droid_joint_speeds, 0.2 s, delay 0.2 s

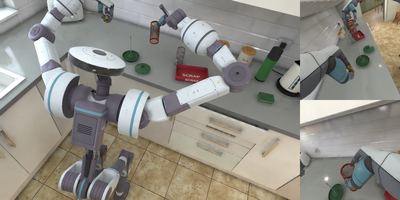R joints -3 122 64 118 -86 48 -88, 706 -127 1233, 15 67 -73, 97 -22 0, 35, tips 21 20 153, 21 95 155, 9 56 79. L joints 131 47 -64 79 117 -95 -33, 765 242 1164, -11 -3 -99, -22 98 0, 2, tips 22 -43 153, 24 -75 155, 9 -56 78. Torso joints 299. Camera -503 -380 1958, 63 13 -76, 27 -96 6

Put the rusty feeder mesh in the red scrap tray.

[0.02, -0.43, -0.02, -0.06, 0.19, 0.14, -0.56, 0.83, 0.000, 0.000, 0.000, 0.000, 0.000, 0.000, 0.000, 0.000, 0.000, -0.01, 0.00, 0.00, 0.01, 0.00, 0.01, 0.00, 1.00, 0.000, 0.000, 0.000, 0.000, 0.000, 0.000, 0.000, 0.000, 0.000, 0.004]
